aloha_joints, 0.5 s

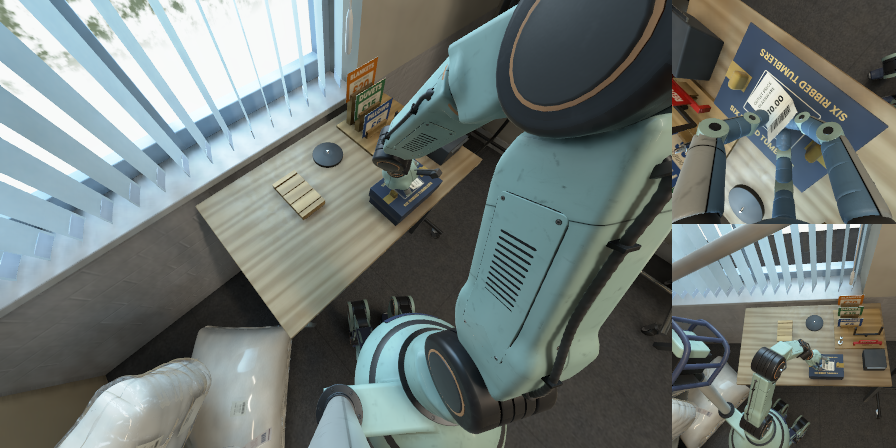R joints -9 18 125 -61 30 -68, 424 -32 108, 25 -38 -89, -60 66 -45, 17, tips 0 -28 147, 11 1 147, -9 5 146. Torso joints 226. Base. Camera 35 206 690, 42 -3 -91, -7 -100 0
[-0.159, 0.319, 2.176, -1.071, 0.518, -1.179, 0.12, 0.000, -0.028, 0.147, 0.011, 0.001, 0.147, -0.009, 0.005, 0.146, 0.226, 0.000, 0.000, 0.000]

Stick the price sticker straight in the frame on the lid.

[-0.005, 0.335, 2.029, -0.285, 0.552, -2.051, 0.11, 0.000, -0.028, 0.147, 0.007, 0.007, 0.147, -0.008, 0.004, 0.146, 0.226, 0.000, 0.000, 0.000]
